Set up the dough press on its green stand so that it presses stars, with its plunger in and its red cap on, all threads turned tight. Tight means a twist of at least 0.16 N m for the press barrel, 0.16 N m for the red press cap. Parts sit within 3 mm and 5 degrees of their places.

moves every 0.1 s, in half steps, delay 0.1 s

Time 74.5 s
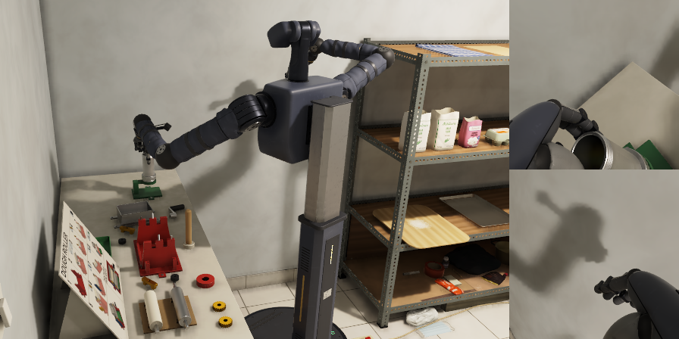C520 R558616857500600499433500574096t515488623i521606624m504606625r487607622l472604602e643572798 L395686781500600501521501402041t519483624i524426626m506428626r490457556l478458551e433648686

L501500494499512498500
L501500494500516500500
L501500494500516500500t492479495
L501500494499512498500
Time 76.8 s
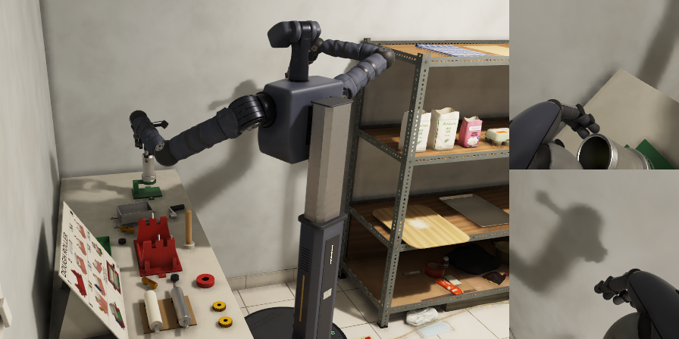C520 R558616856500600499433500574096t515488623i521606624m504606625r487607622l472604602e643572798 L395681780500600500506500400067t516494624i524412625m507411625r490459562l478461557e431645687

L500432500500510500500r500500502
L500450500r500500502
L500470500499504498500l501500501
L500488500
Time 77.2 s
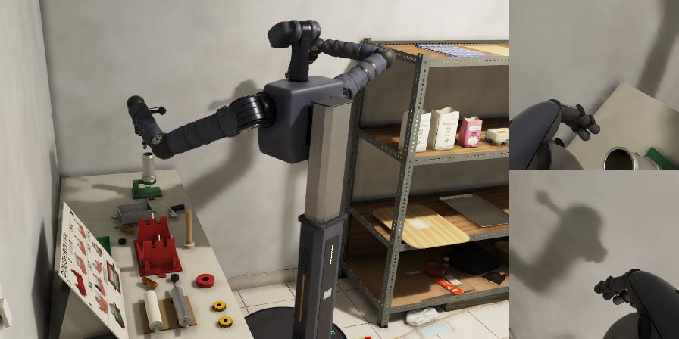C520 R558616856500600499433500574096t515488623i521606624m504606625r487607622l472604602e643572798 L395667780500600500499500400065t516493624i524413625m507413625r490460565l478461559e428639689

hold
hold
hold
hold
Le512518511
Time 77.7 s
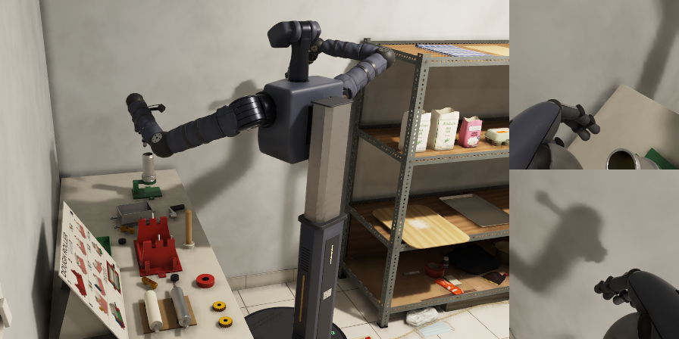C520 R558616856500600499433500574096t515488623i521606624m504606625r487607622l472604602e643572798 L395665780501600499498499400065t516493624i524413625m507413625r490460566l479461560e428638690

L500498500e520528520
Le522528523
Le521522522
hold
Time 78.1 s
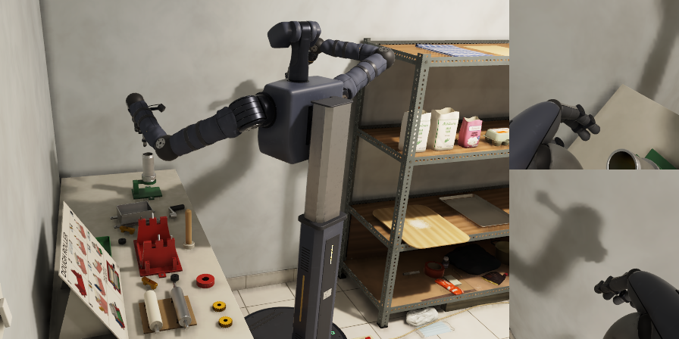C520 R558616856500600499433500574096t515488623i521606624m504606625r487607622l472604602e643572798 L395665780501600500498500400065t516493624i524413625m507413625r490460566l479461560e431642693

hold
hold
L498494488501502502500
L499486474501504502500
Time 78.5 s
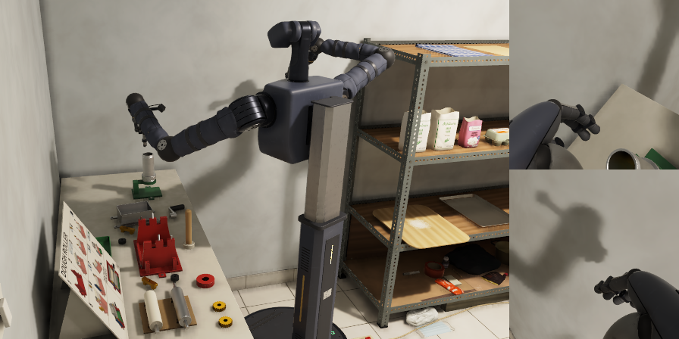C520 R558616856500600499433500574096t515488623i521606624m504606625r487607622l472604602e643572798 L395665780500600500498500400065t516493624i524413625m507413625r490460566l479461560e433644695

L498484447500506500500
L496484420500508500500
L496488402500510500500
L494490393500512500500t499495500i500504500m500504500
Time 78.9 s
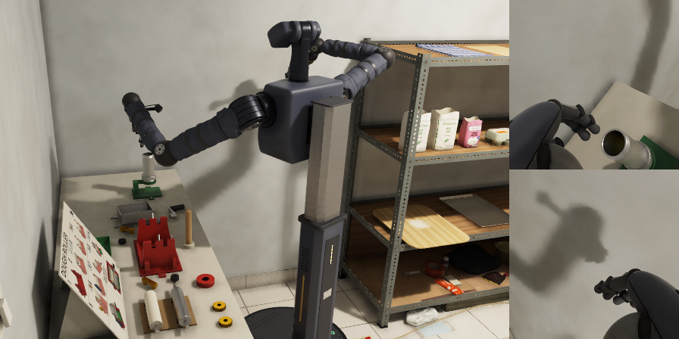C520 R558616857500600499433500574096t515488623i521606624m504606625r487607622l472604602e643572798 L394662767499600500493500400065t516493624i524413625m507413625r490460566l479461560e431645686

L495492392500512500500t499488500i500512500m500512500
L495492392499512498500t500497500i500501500m500501500
L498492392499512498500t501490499i499504500m500504499r500500498l500500499
L498494392500512500500t500497500i500504500m500505500r501500500l500501500e513498422
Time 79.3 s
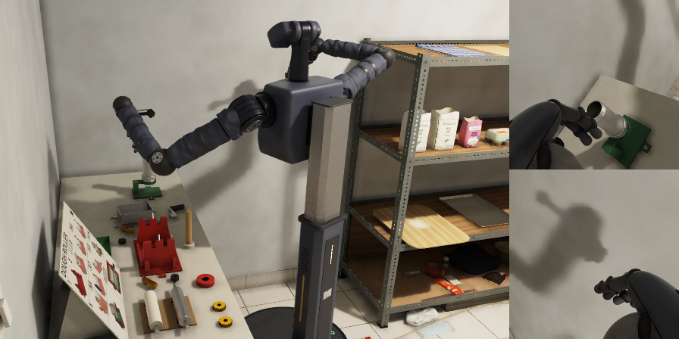C520 R558616856500600499433500574096t515488623i521606624m504606625r487607622l472604602e643572798 L393660743499600500484500401052t515486624i524419626m507419625r490460566l479461560e431646667

L503496391499512498500t500497500i500505500m500505500r500500501
L505496391499512498500t500501500i500501500m500501500r500500501l500500501
L511496392499512498500t500491499i500504499m500503499r500500499l500499499
L518498394499510498500t500499500i500502500m500502500r499500500l500499500
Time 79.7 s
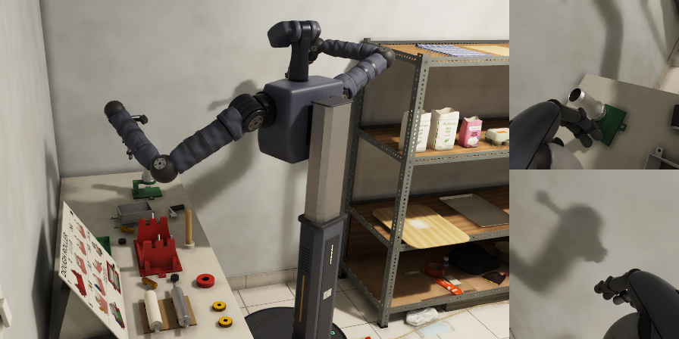C520 R558616856500600499433500574096t515488623i521606624m504606625r487607622l472604602e643572798 L394659719499600500475500403044t515482624i524423626m507423625r490460566l479461560e434645649

L525500396499510498500t500494500i500504500m500504500r500500499l500500499
L531504396499510498500t500503501i500499501m500500501r500500501l500500501
L539508400500510500500i500499500e551496424
L551510405499510498500e560490419
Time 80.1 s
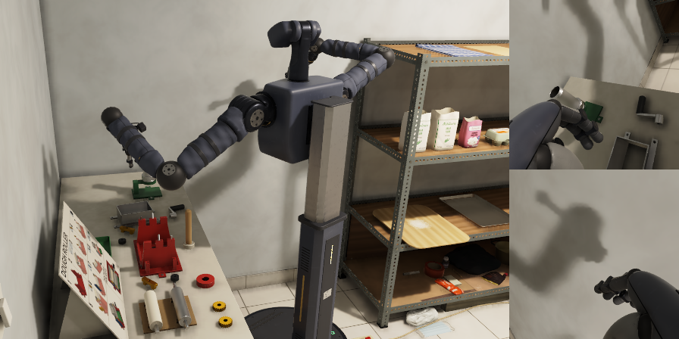C520 R558616856500600499433500574096t515488623i521606624m504606625r487607622l472604602e643572798 L400659696499600501468500405038t515479624i524426626m507426625r490460566l478461560e442644632

L564512415499508498500e569494427
L575516424499506498500e578504437
L585522439499506498500e586514447
L594526453e591510450
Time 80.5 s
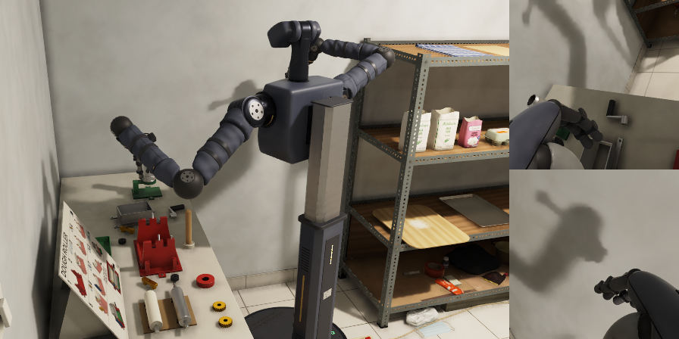C520 R558616856500600499433500574096t515488623i521606624m504606625r487607622l472604602e643572798 L414662679499600500462500408040t515481625i524425625m507425626r490460566l478461560e458644616

L597526460500502497500e597512458
L600526463500502497500e603504461
L600528466499502498500e608504470
L595532467499502498500e611512483
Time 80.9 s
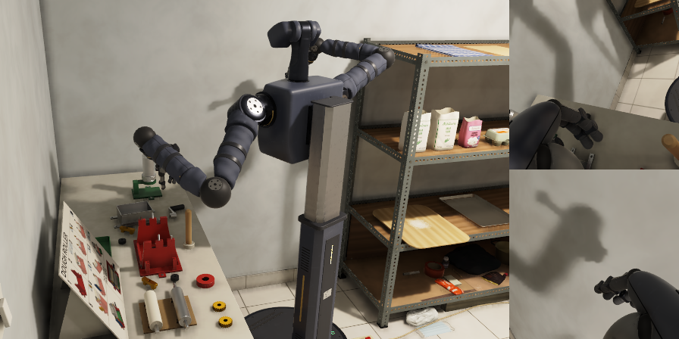C520 R558616856500600499433500574096t515488623i521606624m504606625r487607622l472604602e643572798 L436668670499600501460500408040t515481625i524425625m507425626r490460566l478461560e479646606

L579546473500502500500e601516496
L557560481500502500500
L531554490
L510538497500502497500
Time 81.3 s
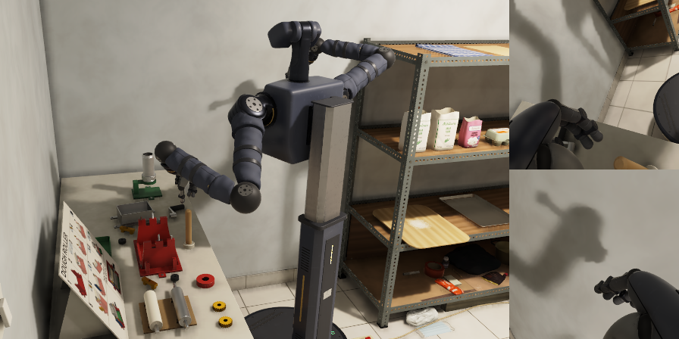C520 R558616856500600499433500574096t515488623i521606624m504606625r487607622l472604602e643572798 L451678665499600500459500409040t515481625i524425625m507425626r490460566l478461560e501649605

L500518500
hold
L500500500
hold
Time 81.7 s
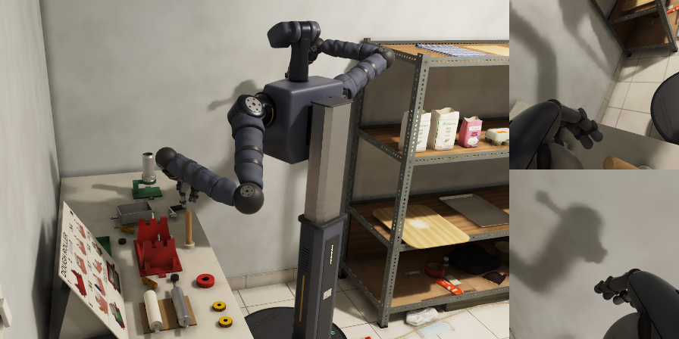C520 R558616856500600499433500574096t515488623i521606624m504606625r487607622l472604602e643572798 L452682665500600501458500409040t515481625i524425625m507425626r490460566l478461560e504650605

L500502500t500499500i500502500m500501500
L498508501
L497516503i500501500
L497526503
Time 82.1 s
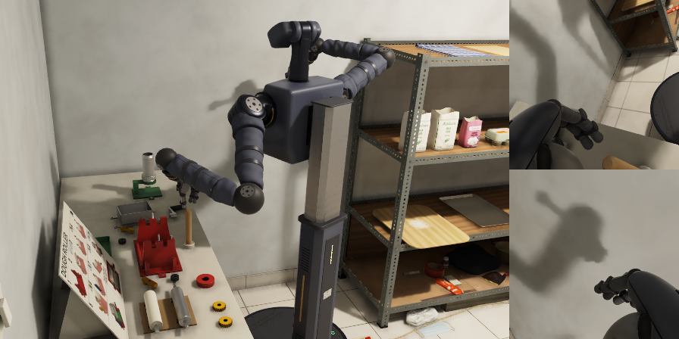C520 R558616856500600499433500574096t515488623i521606624m504606625r487607622l472604602e643572798 L452683665500600500458500409039t515480625i524427625m507426626r490460566l478461560e504650605

L497534500
L497536500
L498532501t500495500i500504500m500505500
L500526500t500494500i500505500m500506500
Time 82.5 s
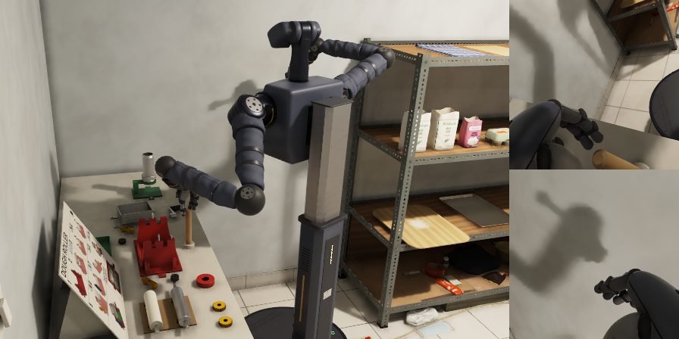C520 R558616856500600499433500574096t515488623i521606624m504606625r487607622l472604602e643572798 L451690665500600500458500409038t515480625i524427625m506427626r490460566l478461560e505651606

L500520500t500494500i500505500m500506500
L500510500t500495500i500505500m500506500
Lt500495500i500505500m500506500
Lt500495500i500505500m500506500
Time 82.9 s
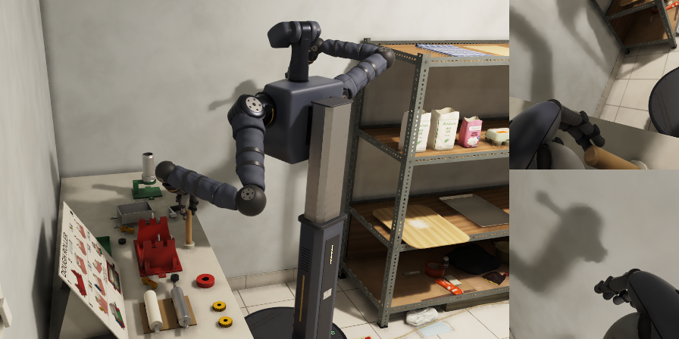C520 R558616856500600499433500574096t515488623i521606624m504606625r487607622l472604602e643572798 L451694665500600500458500409023t515472625i524433625m506435626r490460566l478461560e505652607

L500500500t500495500i500505500m500506500
Li500505500m500506500
Lt500497499i500501500m500502499
Lt500489496i499503498m499504497r500500499l501500499
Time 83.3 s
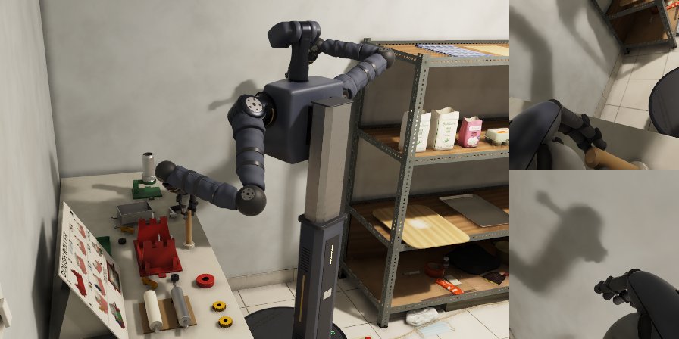C520 R558616856500600499433500574096t515488623i521606624m504606625r487607622l472604602e643572798 L451694665500600501458500409016t515470625i524438626m507440627r490460566l478461560e505652607

Lt501481493i499507497m499508495r500500497l501500497
Lt502477492i498510497m499511495
Li498511497r500500497l501500497
L500496500t501480493r500500497l501500497
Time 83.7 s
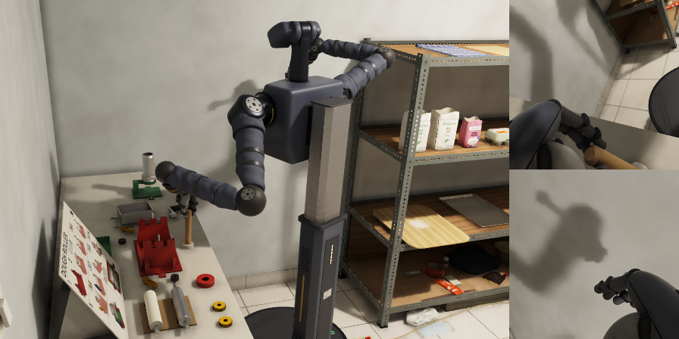C520 R558616856500600499433500574096t515488623i521606624m504606625r487607622l472604602e643572798 L451694665500600500458500409014t516467624i524438625m506440625r490460564l479461557e505652607

L500486500r500500497
L500472503r500500497l500500498
L494450515r500500497l500500498
L486434530500498500500
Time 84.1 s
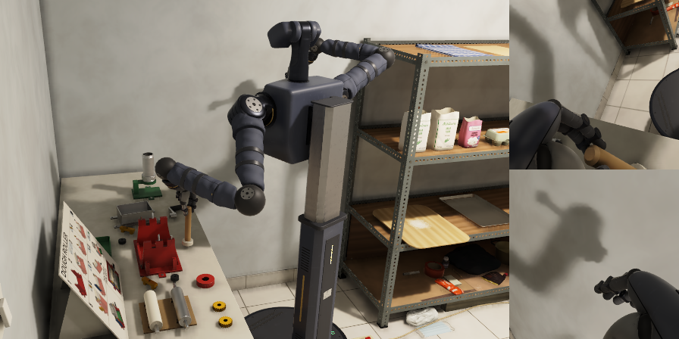C520 R558616856500600499433500574096t515488623i521606624m504606625r487607622l472604602e643572798 L451689666500600500458500409013t516467624i523438625m506440625r490460560l479460554e505652607

L475446557500496500500r500499498l500499498
L464468582
L459482594500498500500
L457490596500496500500r499499499l500499499
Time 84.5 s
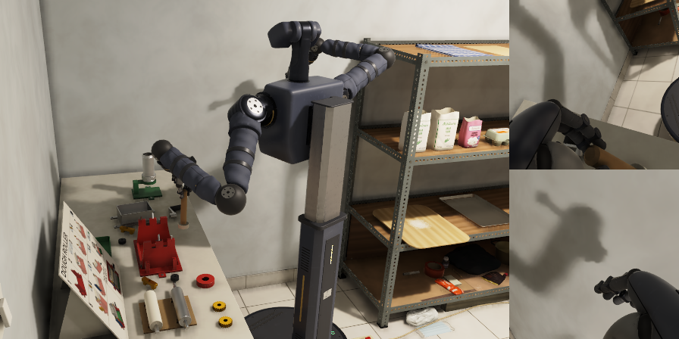C520 R558616856500600499433500574096t515488623i521606624m504606625r487607622l472604602e643572798 L445679680500600500460500409013t516467624i523438625m506440625r491459558l479460552e490652608

L457492596
L459488597501496502500
L459484597501496502500r500499499e403492552
L456482597503496500500
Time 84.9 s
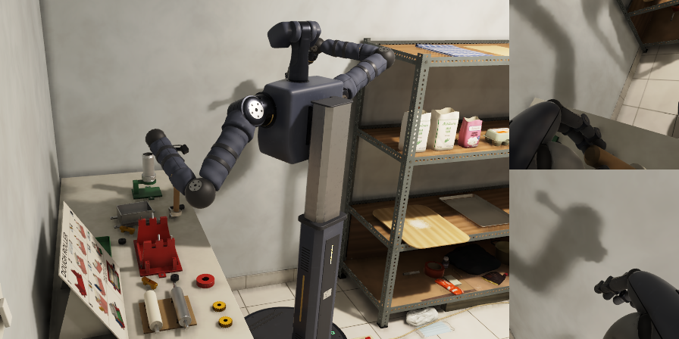C520 R558616856500600500433500574096t515488623i521606624m504606625r487607622l472604602e643572798 L436677701500600499462499408013t516467624i523438625m506440625r490459557l478459552e467651615

L455480595503494500500
L456474594501494502500
L458468593501494502500
L458462590503494500500e444506592
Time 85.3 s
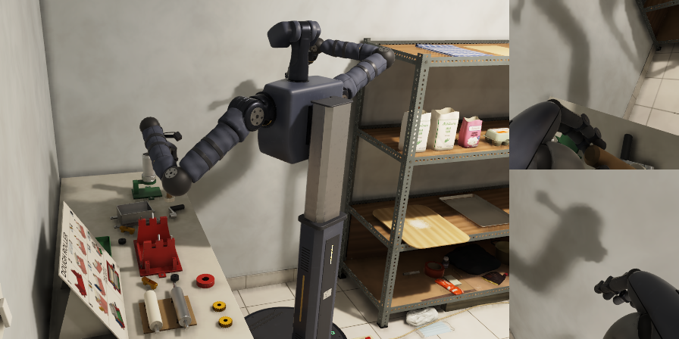C520 R558616856500600500433500574096t515488623i521606624m504606625r487607622l472604602e643572798 L426672721500600499466499406013t516467624i523438625m506440625r490458556l478459551e447648629

L460454586503492500500e453508597
L460444583501492502500
L462434576501492502500
L464428569503490500500t500480493i499511496r500499499
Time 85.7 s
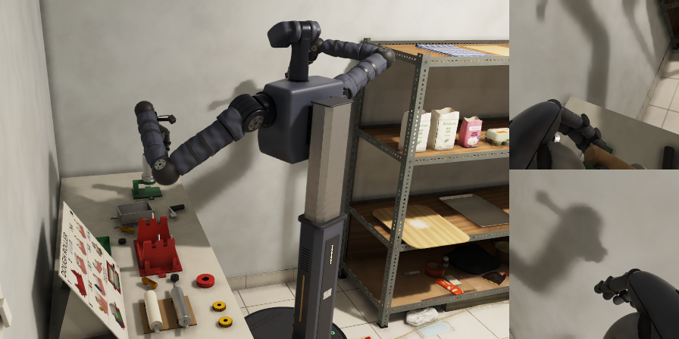C520 R558616856500600500433500574096t515488623i521606624m504606625r487607622l472604602e643572798 L417661740500600500471500404013t516467624i523438625m506440625r490458556l478459551e435648650

L466424562500490500500
L468422561500490500500
L463426565501490502500
L459436573501490502500
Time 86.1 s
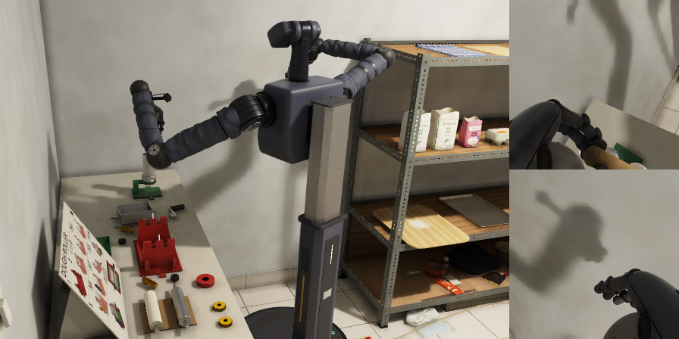C520 R558616856500600500433500574096t515488623i521606624m504606625r487607622l472604602e643572798 L410644754500600500478500402013t515467624i524439625m506440625r490457556l478459551e428641669

L455454580501488502500
L451476585501488502500
L453502581501490502500
L461520569501490502500
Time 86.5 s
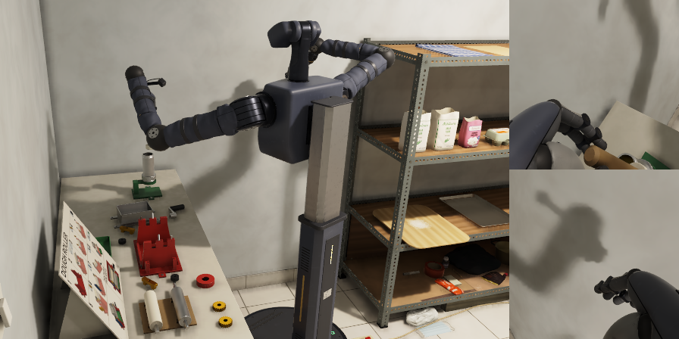C520 R558616856500600499433500574096t515488623i521606624m504606625r487607622l472604602e643572798 L400636772500600500486500401013t515467624i524439625m506440625r490457556l478459551e425631688

L476530543501492502500
L489528517501494502500
L497520503
hold
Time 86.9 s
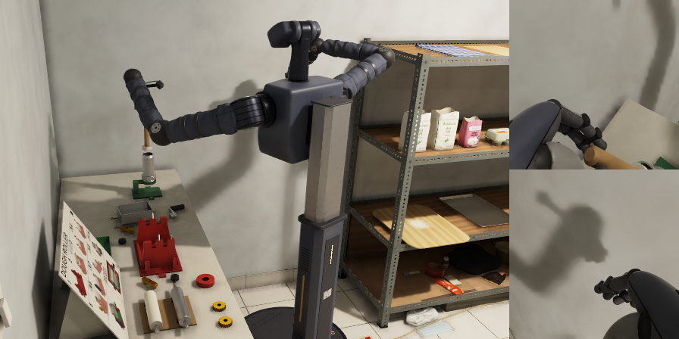C520 R558616857500600499433500574096t515488623i521606624m504606625r487607622l472604602e643572798 L395642780500600500492500400013t515467624i524439625m506440625r490457556l478459551e426629697

L500502497
hold
hold
hold
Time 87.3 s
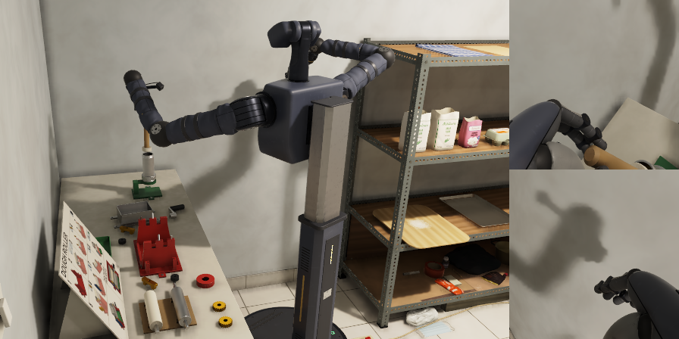C520 R558616856500600499433500574096t515488623i521606624m504606625r487607622l472604602e643572798 L395642780500600500492500400013t515467624i524439625m506440625r490457556l478459551e426630696

L503508503
L504516507
L504524507
L501528504i497511496
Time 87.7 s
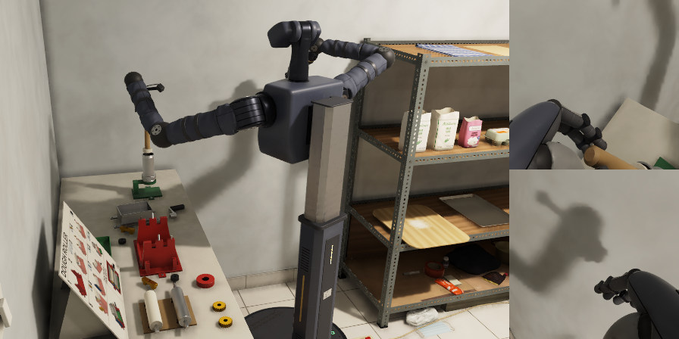C520 R558616856500600499433500574096t515488623i521606624m504606625r487607622l472604602e643572798 L396645781500600500492500400013t515467624i524439625m506440625r490457556l478459551e427631696

L501530502
L500534500
L502546499
L500558500
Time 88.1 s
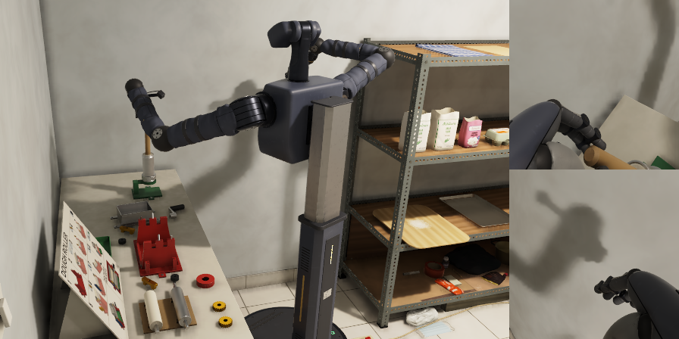C520 R558616856500600499433500574096t515488623i521606624m504606625r487607622l472604602e643572798 L396652781500600500492500400013t515467624i523438625m505440625r490457556l478459551e428634695

L500564500
L500562500
L499554498
L502542499
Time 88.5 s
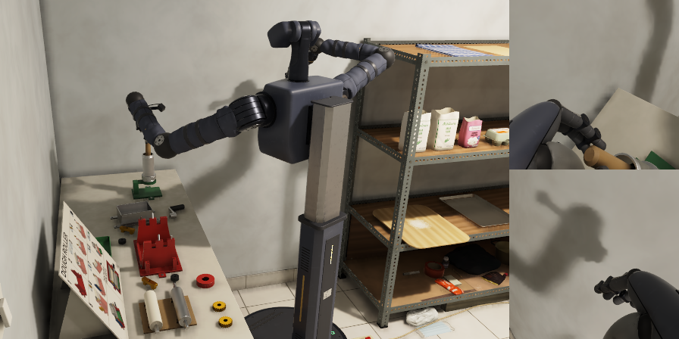C520 R558616856500600499433500574096t515488623i521606624m504606625r487607622l472604602e643572798 L396666781500600500492500400013t515467624i523438625m505440625r490457556l478459551e430640694

L502530499
L500520500
L500508500
hold
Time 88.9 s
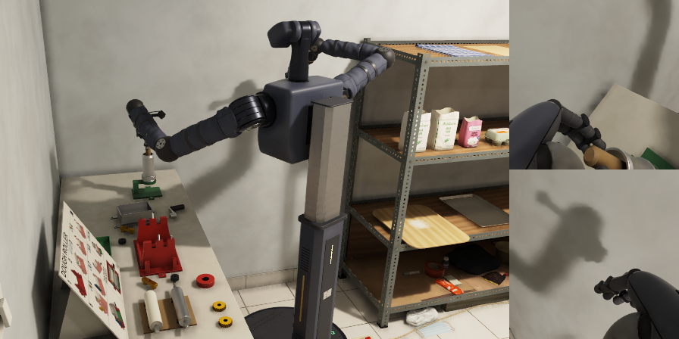C520 R558616856500600499433500574096t515488623i521606624m504606625r487607622l472604602e643572798 L396672781500600500492500400013t515467624i523438625m505440625r490457556l478459551e432643693

L500502500
L500502500
Lt501485495i499509497m500508497
Lt500495499i500503499m500503499
Lt500501500i500499500m500499500
Lt500502500i500498500m500498500
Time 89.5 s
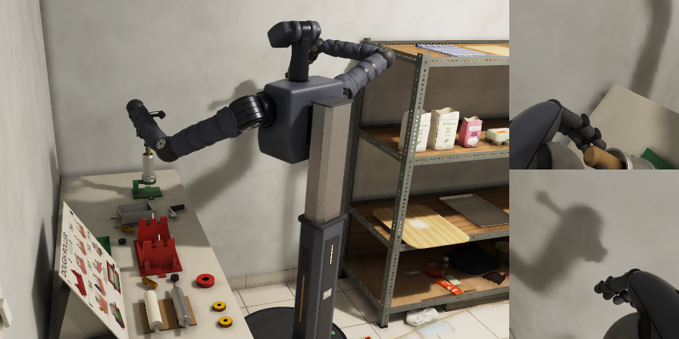C520 R558616856500600499433500574096t515488623i521606624m504606625r487607622l472604602e643572798 L396672781500600500492500400014t515468624i524438625m505440625r490457556l478459551e432643693

L500500500t500499500i499500500m500499500
L500488500t500500499i500499500m500499500
L500470500t500505500i500494500m500493500r500500501l500500501
L500444497t500516500i500483500m500484500r500500503
